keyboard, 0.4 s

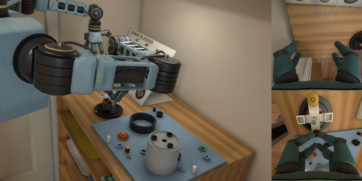R -34 476 898, 0 100 0, 90 0 44, 5, tips 18 -12 128, 19 10 129, -19 5 130, -19 -4 131. L -171 416 1191, 0 100 -1, 52 -1 -85, 91, tips 18 53 131, 19 -54 131, -19 -53 131, -19 53 131. Base. Camera 577, 5 44 90, 99 -10 0

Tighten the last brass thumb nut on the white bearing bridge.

R> a5 s2 e17 x5
